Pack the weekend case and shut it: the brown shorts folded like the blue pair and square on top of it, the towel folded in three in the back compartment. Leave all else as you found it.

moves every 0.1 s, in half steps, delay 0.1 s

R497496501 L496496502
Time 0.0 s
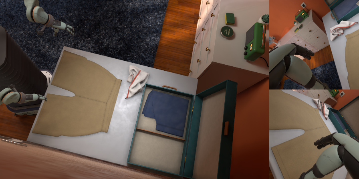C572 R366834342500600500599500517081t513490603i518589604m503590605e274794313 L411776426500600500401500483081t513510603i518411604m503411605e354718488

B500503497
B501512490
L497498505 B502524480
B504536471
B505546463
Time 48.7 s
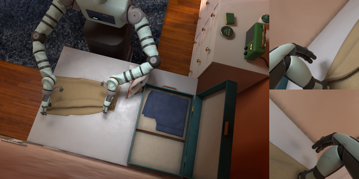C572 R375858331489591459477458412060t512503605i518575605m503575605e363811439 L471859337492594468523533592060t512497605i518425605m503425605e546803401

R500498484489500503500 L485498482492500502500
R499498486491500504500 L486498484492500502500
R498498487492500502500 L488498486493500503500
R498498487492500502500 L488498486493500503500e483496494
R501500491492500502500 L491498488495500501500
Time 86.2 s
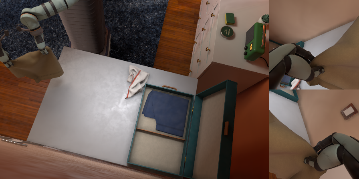C572 R345780379501600499543499410001t518533604i518548605m503544603e328743471 L388779399501600500457500590002t519466603i519451605m503453604e438737468

B509533499
B511537498
B513542497
B514546498
B514550498
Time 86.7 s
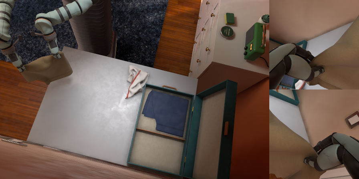C572 R364780372501600500542499409001t518533604i518548605m503544603e346743465 L406779392500600500458500591002t519466603i519451605m503453604e456737461

B515554497
B517558497
B518561497
B519563497
B519565497
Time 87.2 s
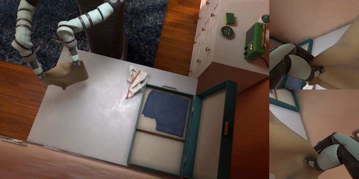C572 R392779362501600500541499409001t518533604i518548605m503544603e376743456 L435779382500600500459500591001t519466603i518451605m503453604e486737450

B520567496
B520568496
B520568496
L504500505 B520569497
B520569497
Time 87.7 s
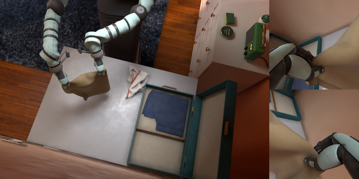C572 R426780349501600500540499408001t518532604i518548605m503544603e411743443 L470780368500600500460500592001t519466603i518451605m503453604e521737436

B520568496
B520567496
B520566497
B519564497
B518561497
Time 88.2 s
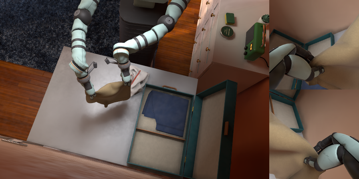C572 R461780336500600500539499408001t518532604i518548605m503544604e447743430 L505780355500600500461500592001t519466603i518451605m503453604e556737422

B517558497
B517556497
B515552497
R459500524 B513548498
B512543498
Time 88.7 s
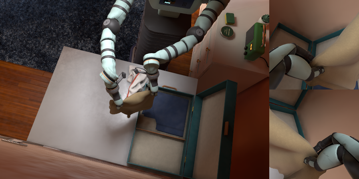C572 R495778325498600499538500407001t518532604i518548605m503544604e473744421 L540779344498600500462499593001t519466603i518451605m503453604e581735412

B512538497
R500510484 L482512468500500500500 B511533498
R511502490 L492506471 B509529499
L489498487501500503500 B507525499
L483496497499500502500 B505519499
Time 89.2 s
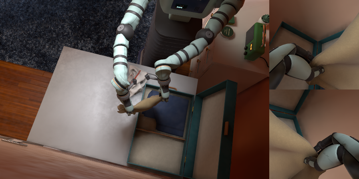C572 R509780316500600500537500407001t518532604i518548605m503544604e494743412 L554780334500600500464500593001t519466603i518450605m503453604e596735407

B503513499
B502507499
L475504487
R495506497 L478504482
hold
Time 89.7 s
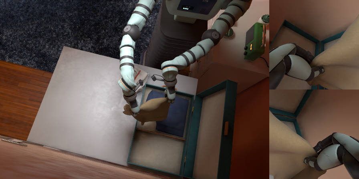C572 R515779315500600499537499407001t518532604i518548605m503544604e499743410 L559779333500600499464501593001t519466603i518450605m503453604e601734405

hold
hold
hold
hold
hold
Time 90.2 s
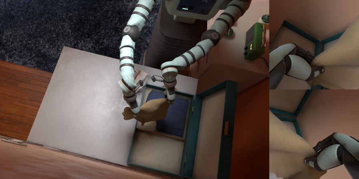C572 R515779315500600499537499407001t518532604i518548605m503544604e499743410 L559779333499600499464501593001t519466603i518450605m503453604e601734405

hold
hold
R499500502 L487502490
hold
hold
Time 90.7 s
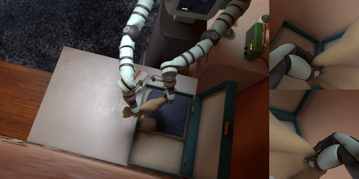C572 R515779315500600499537499407001t518532604i518548605m503544604e499743410 L559780333500600499464501593001t519466603i518450605m503453604e602734404

hold
hold
hold
R496502502
hold
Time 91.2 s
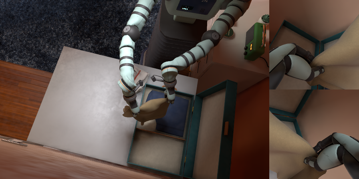C572 R515779315500600499537499407001t518532604i518548605m503544604e499743410 L559780333500600499464501593001t519466603i518450605m503453604e602735404

hold
hold
hold
hold
hold
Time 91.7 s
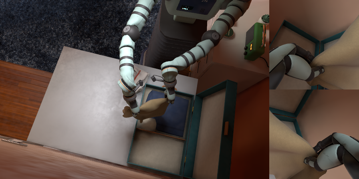C572 R515779315500600499537499407001t518532604i518548605m503544604e499743410 L559780333500600499464501593001t519466603i518450605m503453604e602735404

hold
hold
hold
hold
hold
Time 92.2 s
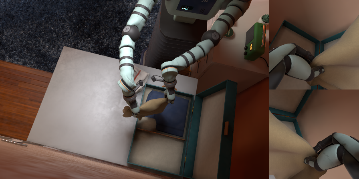C572 R515779315500600499537499407001t518532604i518548605m503544604e499743410 L559780333500600499464501593001t519466603i518450605m503453604e602735404

hold
hold
hold
hold
hold
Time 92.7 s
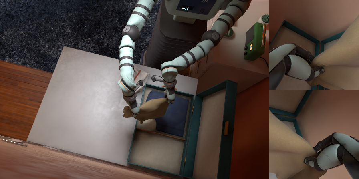C572 R515779315500600499537499407001t518532604i518548605m503544604e499743410 L559780333500600499464501593001t519466603i518450605m503453604e602735404

hold
hold
hold
hold
hold
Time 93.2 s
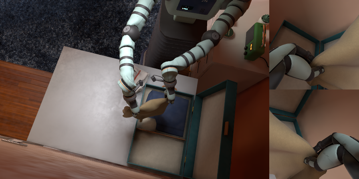C572 R515779315500600499537499407001t518532604i518548605m503544604e499743410 L559780333500600499464501593001t519466603i518450605m503453604e602735404

hold
hold
hold
hold
hold
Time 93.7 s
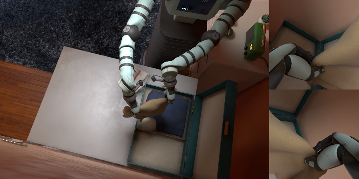C572 R515779315500600499537499407001t518532604i518548605m503544604e499743410 L559780333500600499464501593001t519466603i518450605m503453604e602735404

hold
hold
hold
hold
hold
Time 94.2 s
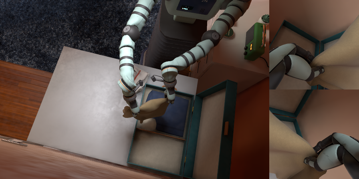C572 R515779315500600499537499407001t518532604i518548605m503544604e499743410 L559780333500600499464501593001t519466603i518450605m503453604e602735404

R497500501
L485500491
Re523500486 Le562516456
hold
R497502501500500500500e521506485 Le562524456
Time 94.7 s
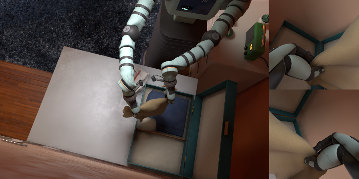C572 R515779315500600499537499407001t518532604i518548605m503544604e499744410 L559779333499600499464501593001t519466603i518450605m503453604e603735403

R497494501e519504484 L486496489e562522456
Re519510484 L486500492e562526456
Re520508482 Le560524455
Re520510482 Le560528455
R496500502e520512479 Le560532455
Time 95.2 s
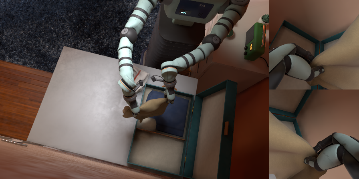C572 R515779315500600499537499407001t518532604i518548605m503544604e496749410 L559779333500600499464501593001t519466603i518450605m503453604e604739401

Re520512479 L488498493e560530455
Re521514477 Le559532454
Re519514476 Le558534455
Re520516475 L489496495e555534456
Re520514475 Le555534456
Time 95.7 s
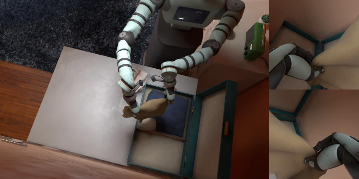C572 R515779315500600499537499407001t518532604i518548606m503544604e494756408 L559779333500600499464501593001t519466603i518450605m503453604e606746397

Re521514473 Le552534457
Re524514472 Le551534458
R498500503e524512472 Le551532458
Re524512472 Le548532459
Re525512471 Le548532459
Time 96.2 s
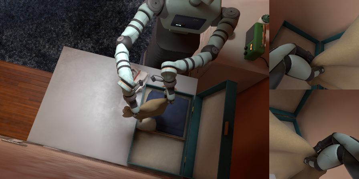C572 R515779315500600499537499407001t518533604i518548606m503544604e491763406 L559779333499600499464501593001t519466603i518450605m503453604e607753393

Re527510472 L491500495e547530461
Re527508472 Le546528463
Re528506473 Le546526463
R498506503e528506473 Le545526464
Re530502474 Le544522466
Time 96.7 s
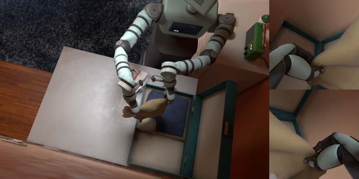C572 R515778315500600499537499407001t518533604i518548606m503544604e489770402 L559779333500600499464501593001t519466603i518450605m503453604e606760390

Re532500475 Le544520466
Re532496475 L491502495e544518466
R497506501 Le544516466
hold
hold
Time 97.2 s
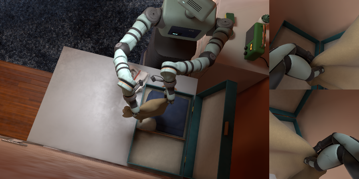C572 R515779315500600499537499407001t518533604i518548606m503544604e489773401 L559779333500600499464501593001t519466603i518450605m503453604e606762388

hold
hold
hold
hold
hold
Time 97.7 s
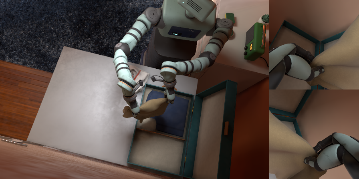C572 R515779315500600499537499407001t518533604i518548606m503544604e489773401 L559779333500600499464501593001t519466603i518450605m503453604e606762388

R498504503
hold
hold
R501504503500502500500 L496500491500502500500
R504506500500504500500 L502500485501504498500
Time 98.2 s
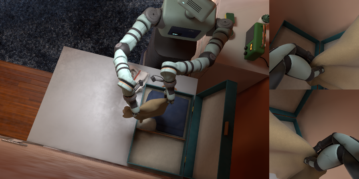C572 R515779315500600499536499407001t518533604i518548606m503544604e489773401 L559779332500600499464501593001t519466603i518450605m503453604e606762388

R510506499501508498500 L507502481503506499500e567504463
R513506498501510498500 L508502479502508501500
R513506498500510500500 L511502478502510501500
R513506498500512500500 L515500476500510500500
R514508499499512497500 L515500476501512498500
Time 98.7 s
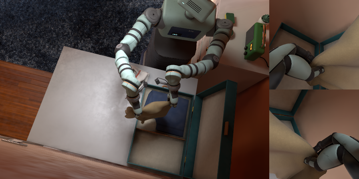C572 R518780314499600500529500404001t518532604i518548606m503544604e490773400 L564780328500600500471500596001t519466603i518450605m503453604e611762385

R514508499499512497500 L517502475503512499500
R514508499501512498500 L517504475500512500500
R517506499500512500500 L517502475500512500500
R517506499500512500500t500530484 L517502475500512500500
R517506499501512498500 L517502475500510500500
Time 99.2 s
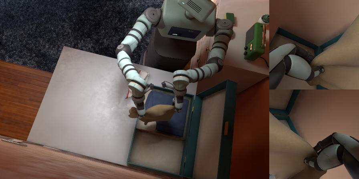C572 R524781313500600499517499401001t518532604i518548606m502544604e491773399 L570781322501600500482500598001t520466603i518450605m503453604e618764382

R517506499501512498500 L517504475500510500500e564526476
R516506500500512500500 L517504475500512500500
R516506500500512500500 L517504475500512500500
R517506499499512497500 L517504475500512500500
R517506499498512499500 L517502475500512500500
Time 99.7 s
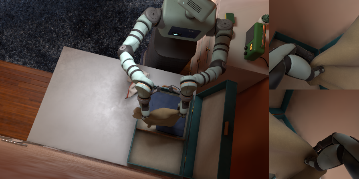C572 R529782312500600500505500400001t517532604i518548606m502544604e494773398 L577782315501600500493500600001t520466603i518450605m503453604e624767379

R516506500500512500500 L517502475500512500500
R518506501501512498500 L517504475500512500500
R519506500500512500500 L516504474500512500500
R519506500500512500500 L516504474500512500500
R516506500499512497500 L517502475500514500500
